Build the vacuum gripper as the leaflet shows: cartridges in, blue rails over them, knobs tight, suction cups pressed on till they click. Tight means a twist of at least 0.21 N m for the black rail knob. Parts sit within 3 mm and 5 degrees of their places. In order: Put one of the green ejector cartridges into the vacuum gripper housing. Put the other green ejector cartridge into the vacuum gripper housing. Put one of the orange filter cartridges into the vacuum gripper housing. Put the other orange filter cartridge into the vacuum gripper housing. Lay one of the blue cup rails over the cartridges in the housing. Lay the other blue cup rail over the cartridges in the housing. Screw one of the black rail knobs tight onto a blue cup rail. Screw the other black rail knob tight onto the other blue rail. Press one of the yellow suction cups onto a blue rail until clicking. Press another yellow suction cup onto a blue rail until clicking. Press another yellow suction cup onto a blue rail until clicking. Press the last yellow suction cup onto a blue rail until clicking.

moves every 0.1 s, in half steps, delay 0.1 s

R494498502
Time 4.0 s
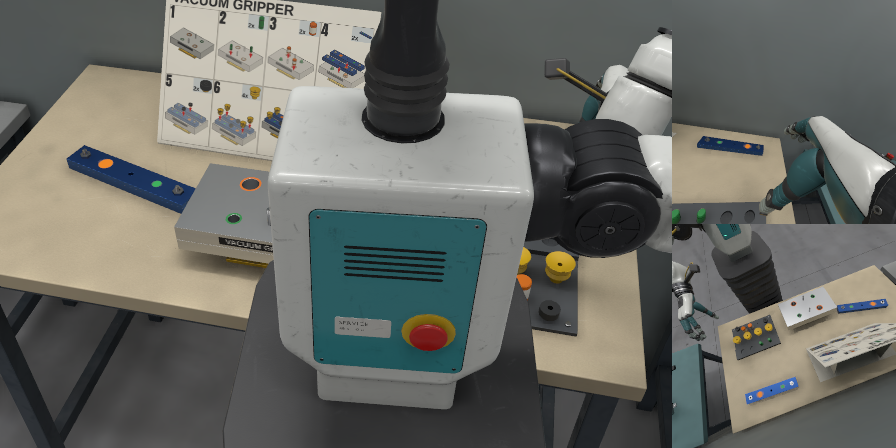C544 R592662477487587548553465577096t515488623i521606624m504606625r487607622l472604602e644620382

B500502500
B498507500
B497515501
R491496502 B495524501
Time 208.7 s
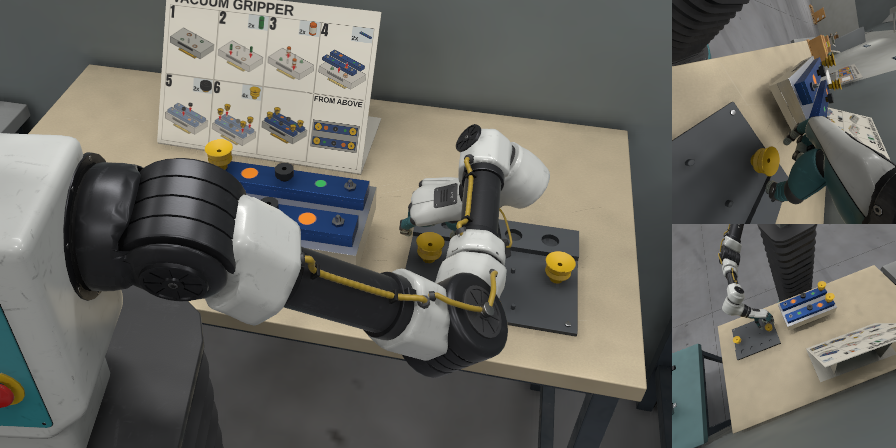C544 R540719477504590543400500509040t515509624i515585625m507543574r490540566l479539560e532666384

hold
R497506500500498500500
R496516501t500505500i500494500
R496530501
R497536500t500505500i500494500
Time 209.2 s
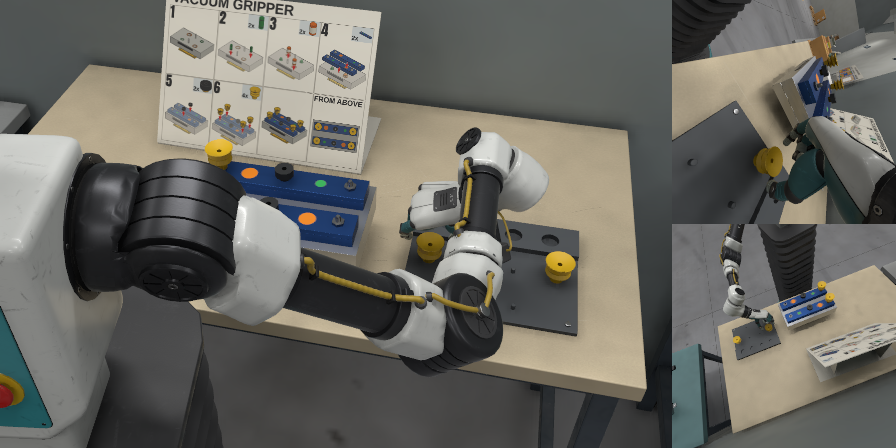C544 R540723477503590543400500508035t515512624i515580625m507543574r490540566l479539560e531668386

R497526500t500504500i500495500
R497512500t500503500i500495500
Rt500503500i500496500
R499498498t500504500i500496500
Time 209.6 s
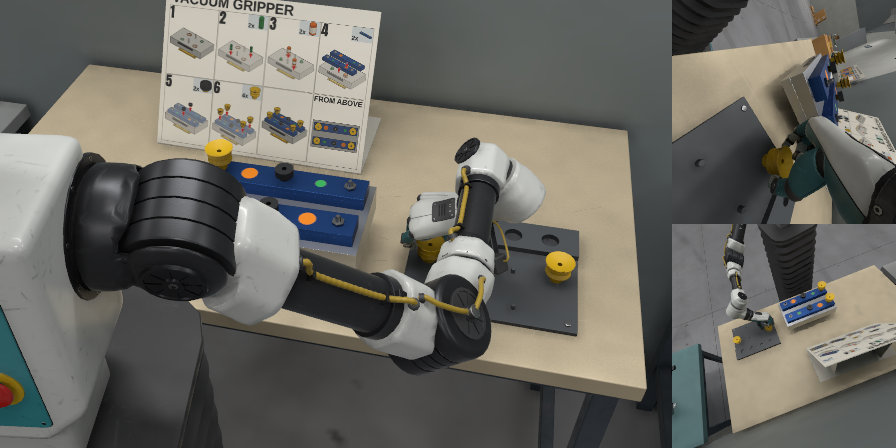C544 R540727477503590543400500508027t515517624i515574625m507543574r490540566l479539560e529669387

Rt500504500i500496500
Rt500504500i500496500
Rt500501500i500501500
Rt501507499i501493499m500500499r500500499l500500499
Rt501515497i502485497m500500497r500500497l500500497
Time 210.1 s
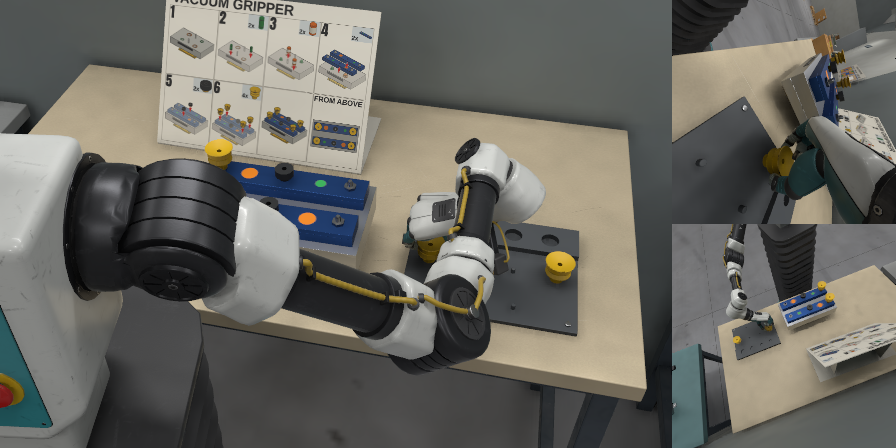C544 R540727477503590543400500508023t515520624i515572625m507543574r490540566l479539559e529669387

Rt502521495i503479494l501500497
Rm500500497r500500497
Rt501521495i502479494m500500497r500500497l501501498
Rm500500497l501501498
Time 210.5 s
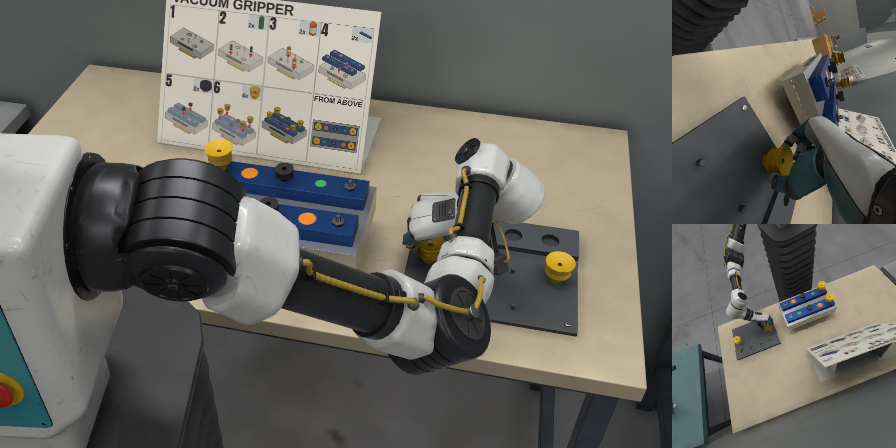C544 R540727477503590543400500508021t515521624i515570625m507543570r490540562l479539556e529669387

Rm500500497r500500497l500500498
Rt502522495m500500497l500500498
R496488498m500500497r500501497l500500498
R496474498
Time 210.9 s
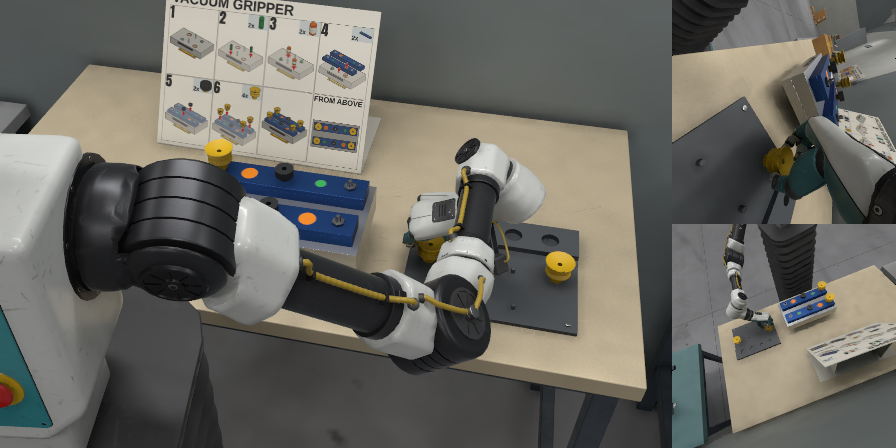C544 R540726477503590543400500508021t515521624i514570625m507543566r490540559l479540553e529669387

R490450503m500501497r500501498l500501498
R475428509
R452412519
R434408526t501521495m500501499r499501499l500501499
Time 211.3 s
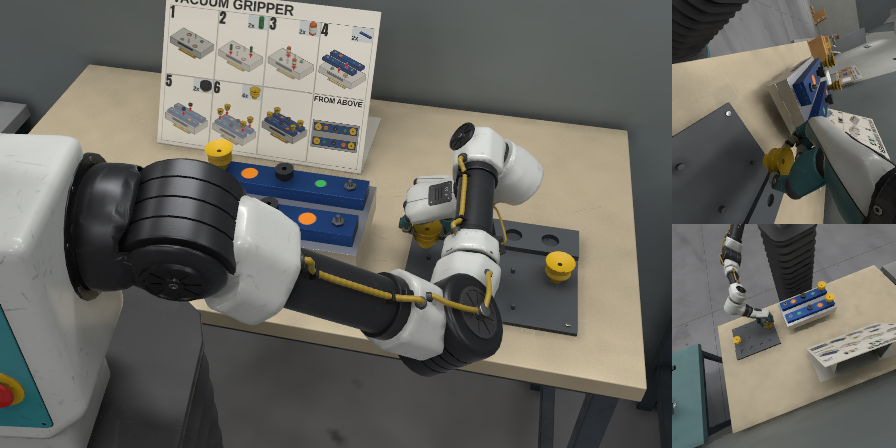C544 R536715479504590543400500508021t515521624i514570625m507544563r490541557l478541552e532666385

R423408531
R418412535
R412418537
R409424539
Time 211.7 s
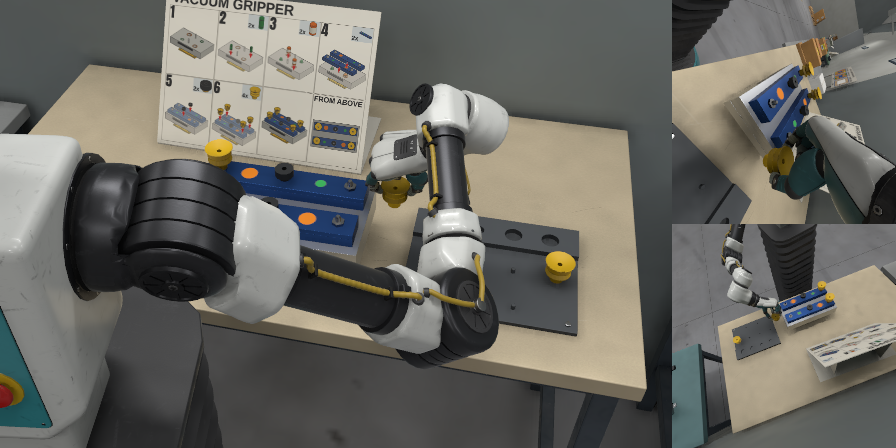C544 R520698485504590543400500508022t515521624i514570625m507545563r490542556l478542551e529668390

R417446536
R434480528
R455504517
R478510507
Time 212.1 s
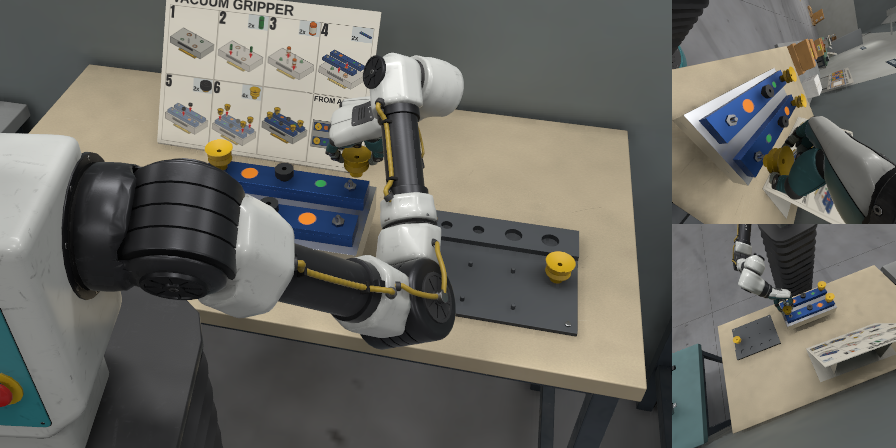C544 R507693491503590543400500508022t515521624i514570625m507545563r490542556l478542551e519674398

R494504499
hold
hold
hold
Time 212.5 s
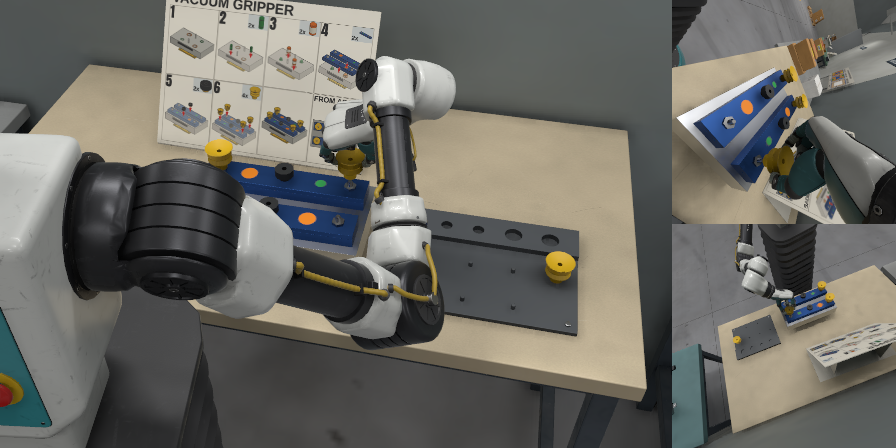C544 R507694491503590543400500508022t515521624i514570625m507545563r490542556l478542551e518675398

R497498500
R497502500
R497506500
R499508498499500498500
R499510498
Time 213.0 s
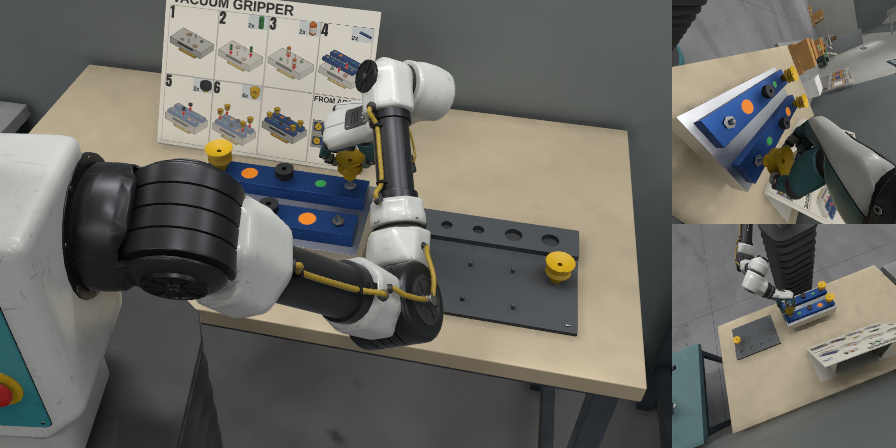C544 R507695492504590543400500508022t515521624i514570625m507545563r490542556l478542551e518675398

R499510498
R497510500
R497508500
R497508500
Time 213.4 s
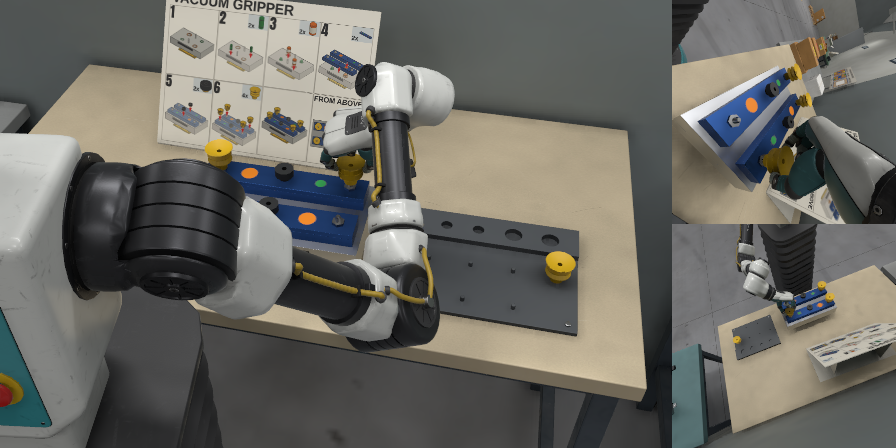C544 R507697492504591542400500508022t515521624i514570625m507545563r490542556l478542551e517676398

R498510497
R498510497
R498508497
R499496498
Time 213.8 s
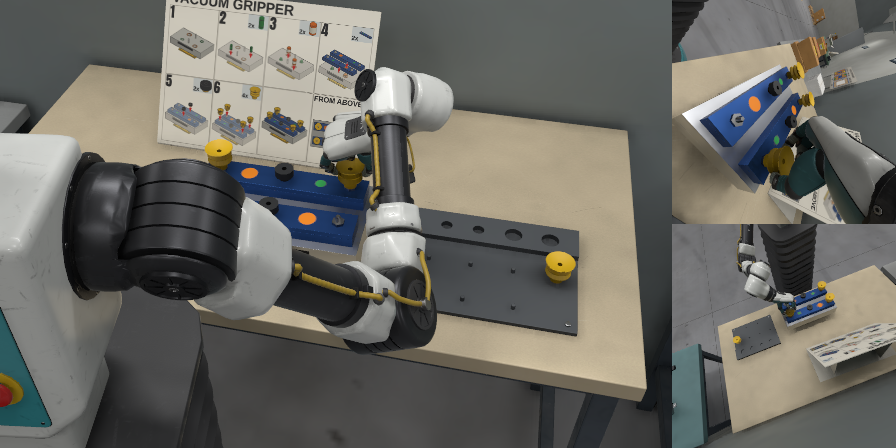C544 R507699492504590543400501508022t514521624i514570625m507545563r490542556l478542551e516676398

hold
hold
hold
hold
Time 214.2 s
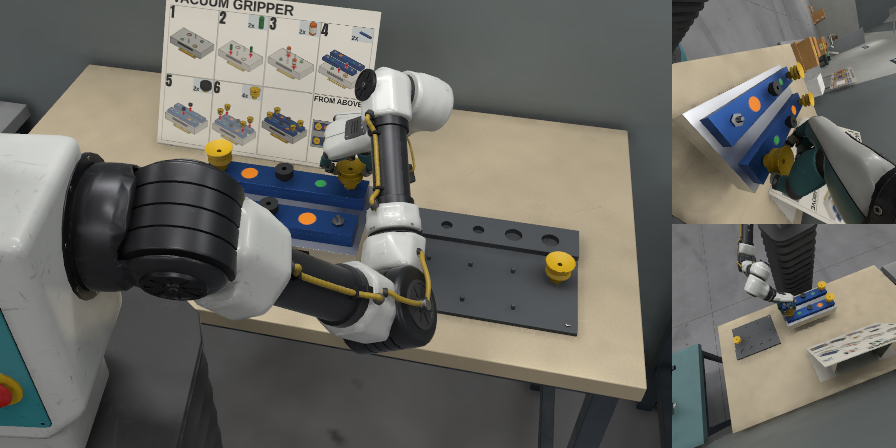C544 R507699492504591542400500508022t514521624i514570625m507545563r490542556l478542551e516676398

hold
R499504498t501525493i504475492r500501500
R499512498t503532490i506469489
R498518497t503533489i506468488
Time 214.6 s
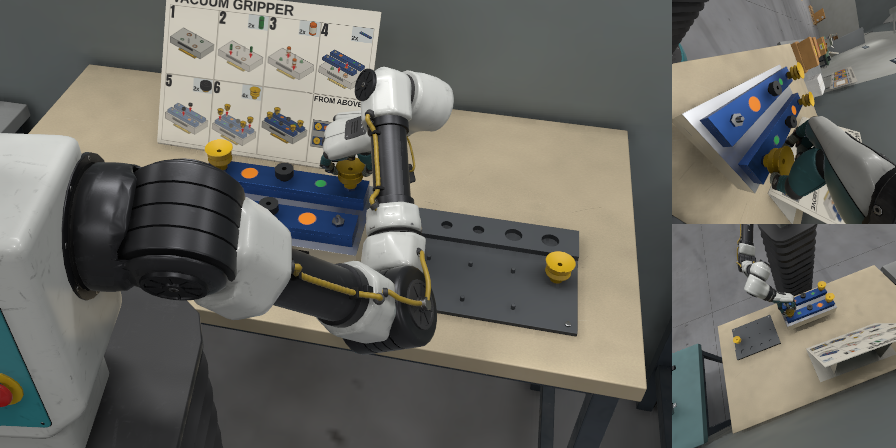C544 R507699492504590543400500508021t514521624i515570625m507545563r490542556l478542551e516676398

R499524496t505533489i501467487
R502528496t511532490i497467487
R503526500t513534489i505468488
Rt510533489
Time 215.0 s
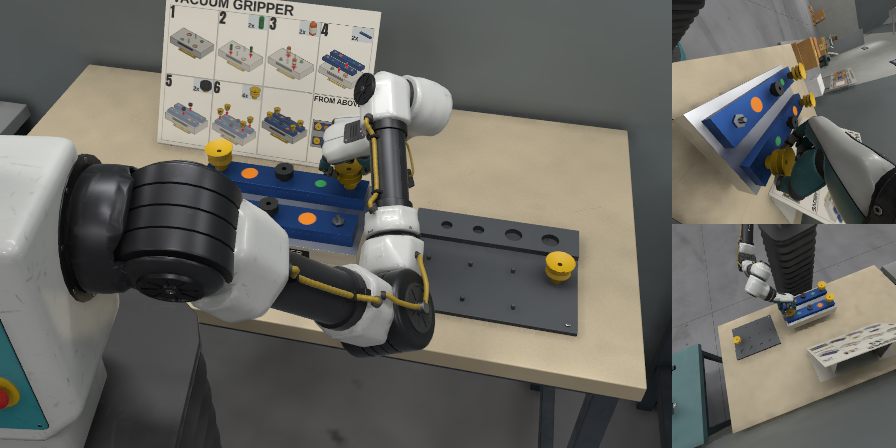C544 R506700491504590544400500508021t508522624i515570625m507545563r490543556l478542551e516677397

R502522503
R501510502
R501498502
R501490502
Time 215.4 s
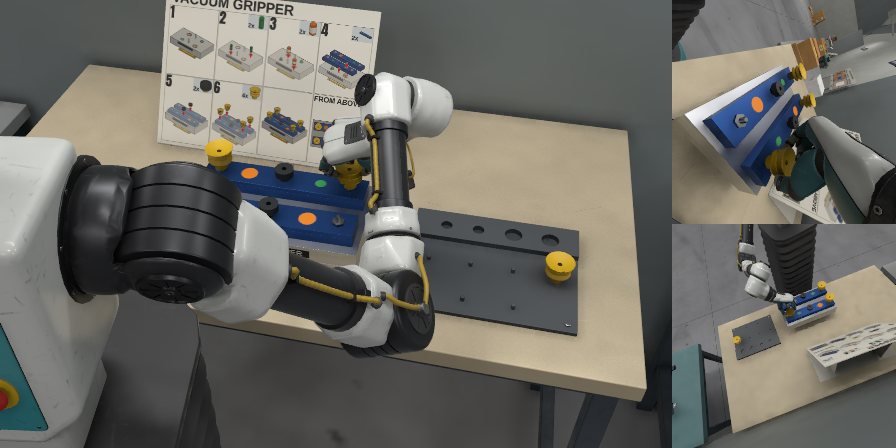C544 R506700491503590543400500508021t508521624i514569624m507545563r490543556l478542551e516677398

R501486502
R498486501
R498486501
hold
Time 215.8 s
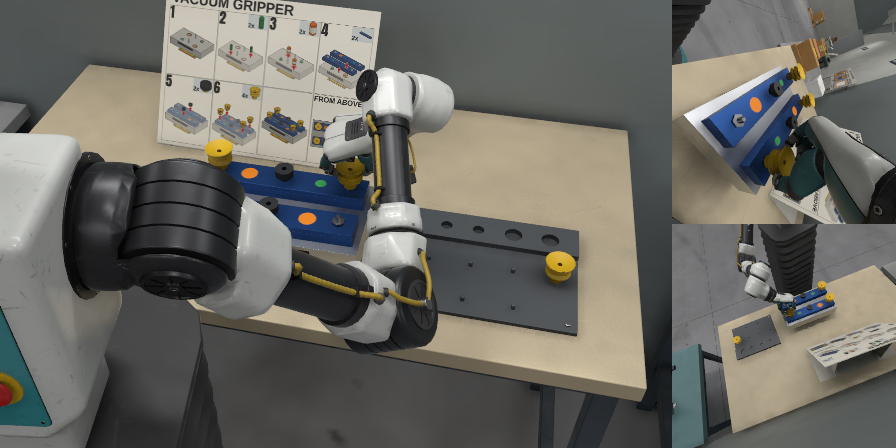C544 R507699491503591542400500507022t511521624i515569625m507545563r490543556l478542551e516676398

Rt505535488
hold
R498496497500500500500
Rt503534489
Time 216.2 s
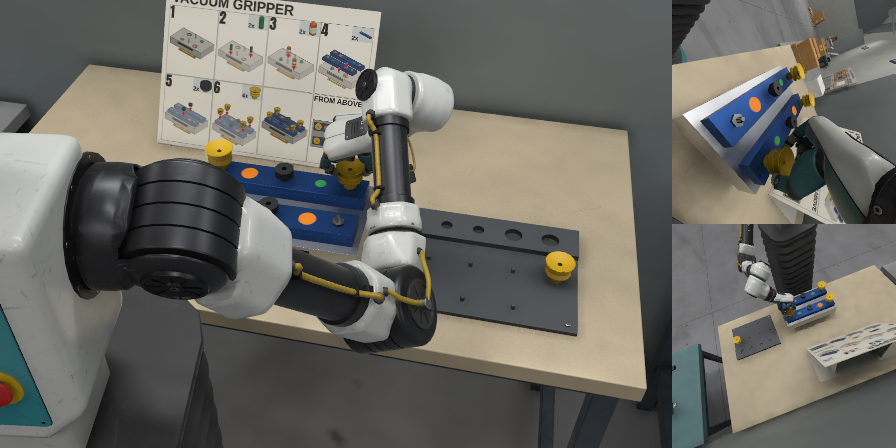C544 R507699492503591542400500508021t512521624i515570625m507545563r490543556l478542551e516676398

hold
hold
R499496498500500500500
hold
hold
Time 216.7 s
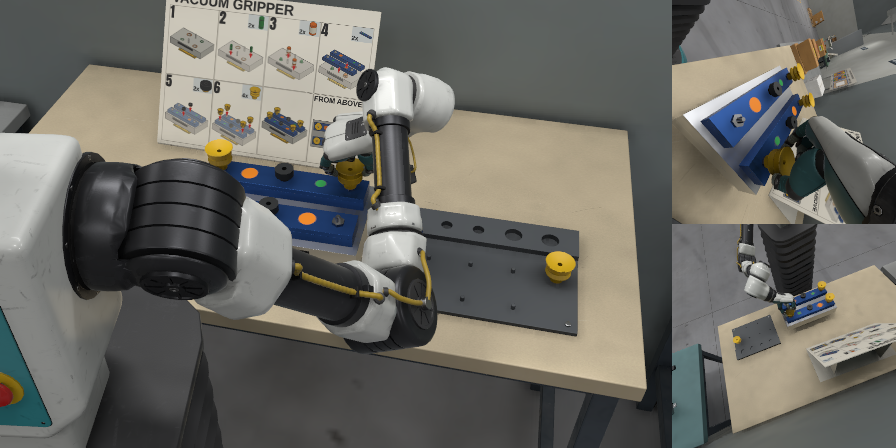C544 R507699492502591542400499507021t511521624i515570625m507545563r490543556l478542551e517676398

hold
Rt502534488i505467487
R497494500t501518496i503483496
R499490498500502497500t499500500i499500500
R499488498t499498500i498502500
Rt500496500i499504500
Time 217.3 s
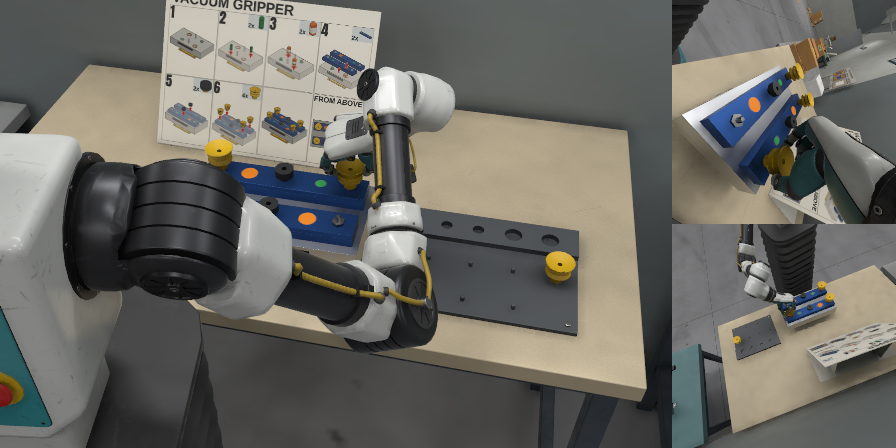C544 R507699492503591542400500508024t511519624i515572625m507545563r490543556l478542551e517676398

Rt501490500i500509500m500499503r500499502l500499501
Rt503489500i500513500m500499506r500499504l501497503
Rt503494500i500507500l500499504
Rt502499500m500500506r500499506l501499503
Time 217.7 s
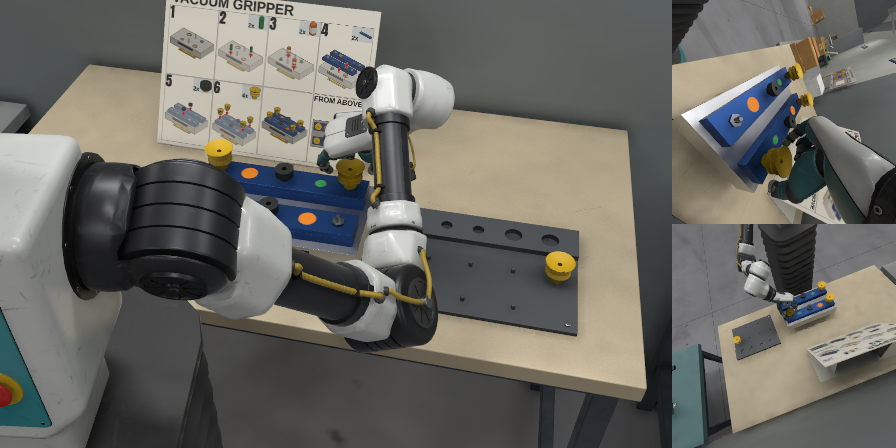C544 R507698492504591542400500508040t514509624i515584625m507544568r490542560l478540554e517676398

Rm500500505l500501504
Rt501501500m499499505r500499505
Rr500500502l500500503
Rr500500502
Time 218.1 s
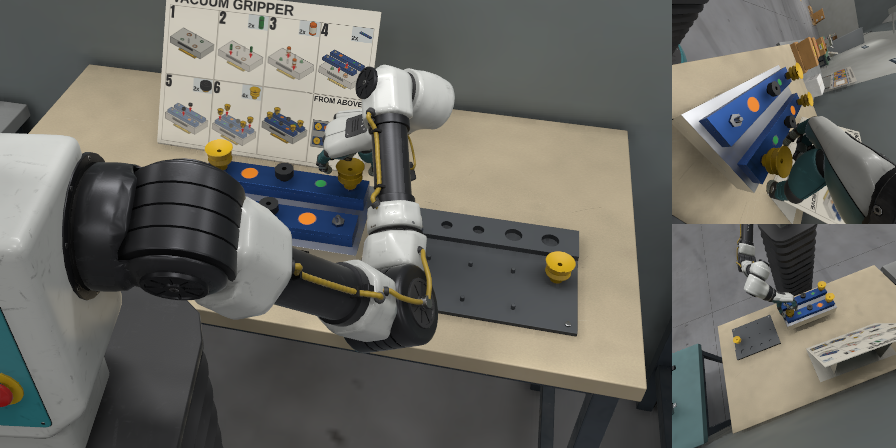C544 R507698492504591542400500508038t515510624i515583625m506543574r490540565l478540558e517676398

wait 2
R496484498l501499501
R496462498
R506444495502506499500t500498500i500502500
R523440490502516499500
